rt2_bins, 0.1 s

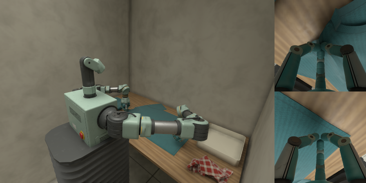R 517 -313 865, 0 0 -100, -100 -2 0, 5, tips 0 -11 146, 9 5 146, -9 5 146. L 519 293 866, 0 0 -100, 100 -1 0, 0, tips 0 9 144, 5 -3 141, -5 -2 141. Base. Camera -254 -624 1531, 67 65 -36, 70 -71 2

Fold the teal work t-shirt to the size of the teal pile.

0 128 128 126 128 128 132 225 128 123 128 132 130 128 124 130 128 128 128 128 128 128 128 224 128 128 128 128 128 128 128 128 128 128 128 128
